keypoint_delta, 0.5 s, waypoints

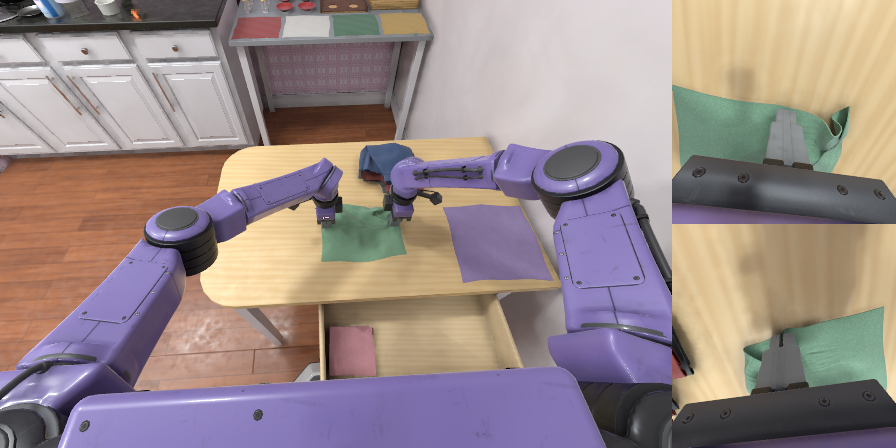R 177 709 454, 0 100 0, 4 0 -100, 2. L -29 709 444, 0 100 0, -5 0 100, 0. Base. Head -3 58. Camera 1523, 0 85 53, 100 0 0

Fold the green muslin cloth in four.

R500501500501500496500500505 L500493504497500544502500453
